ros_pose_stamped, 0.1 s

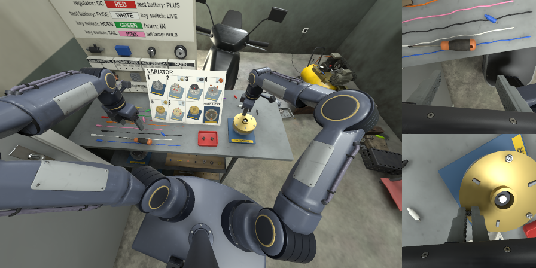R 570 -71 108, 0 0 -100, -98 17 0, 7. L 273 403 202, 0 0 -100, -3 -100 0, 80. Base. Head 17 59. Camera 38 21 677, 50 15 -85, 29 -96 0
right_pose: {position: {x: 0.5697, y: -0.0708, z: 0.1080}, orientation: {x: -0.643, y: 0.766, z: -0.003, w: 0.001}}
right_gripper: {position: 0.0074}
left_pose: {position: {x: 0.2729, y: 0.4032, z: 0.2019}, orientation: {x: -1.000, y: 0.015, z: 0.000, w: 0.001}}
left_gripper: {position: 0.0801}
base: {forward: 0.0000, left: 0.0000, turn_left: 0.000}
head: {pan: 0.293, tilt: 1.022}

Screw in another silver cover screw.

right_pose: {position: {x: 0.5697, y: -0.0704, z: 0.1073}, orientation: {x: -0.511, y: 0.859, z: 0.001, w: 0.001}}
right_gripper: {position: 0.0000}
left_pose: {position: {x: 0.2727, y: 0.4034, z: 0.2019}, orientation: {x: -1.000, y: 0.015, z: 0.000, w: 0.001}}
